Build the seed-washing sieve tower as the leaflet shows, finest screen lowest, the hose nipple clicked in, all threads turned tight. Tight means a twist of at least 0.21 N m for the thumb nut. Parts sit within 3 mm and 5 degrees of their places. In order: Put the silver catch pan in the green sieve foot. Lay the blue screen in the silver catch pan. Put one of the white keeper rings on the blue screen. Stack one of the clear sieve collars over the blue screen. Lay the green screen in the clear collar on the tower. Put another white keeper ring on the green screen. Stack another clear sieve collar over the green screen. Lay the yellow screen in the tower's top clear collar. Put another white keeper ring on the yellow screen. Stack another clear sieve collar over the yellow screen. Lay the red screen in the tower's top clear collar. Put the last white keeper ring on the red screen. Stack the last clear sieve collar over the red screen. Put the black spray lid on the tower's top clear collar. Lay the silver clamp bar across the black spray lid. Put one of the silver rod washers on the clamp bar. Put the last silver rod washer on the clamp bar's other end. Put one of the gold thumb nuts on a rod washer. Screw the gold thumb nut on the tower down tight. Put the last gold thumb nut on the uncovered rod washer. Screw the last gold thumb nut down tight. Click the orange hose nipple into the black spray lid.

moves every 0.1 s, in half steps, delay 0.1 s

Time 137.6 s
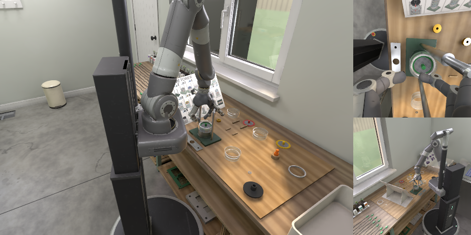C532 R536658498500600500586500550034t500471658i530625657m500529661r470625657e509507453

R526388472t500474516m500526515
R534402465t500474511m500521507
R543434455498498501500
R551470447
R558508437499498502500
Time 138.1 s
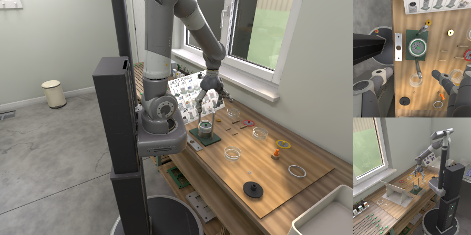C532 R544634488500600500586499551101t500437677i530625657m500561678r470625657e488502437

R564542430t500500499
R569566427498498499500
R569578427498496499500
R566584429t500499500
R564590430
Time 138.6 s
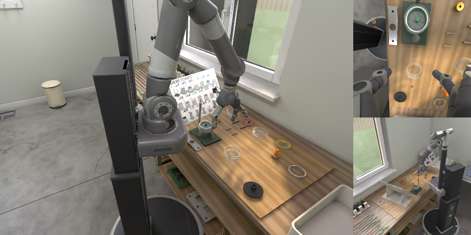C532 R560646471499600500585501553103t500436676i530625657m500562678r470625657e503504439

R555592440
R540590457499498498500
R526576474
R511552489
R503530497
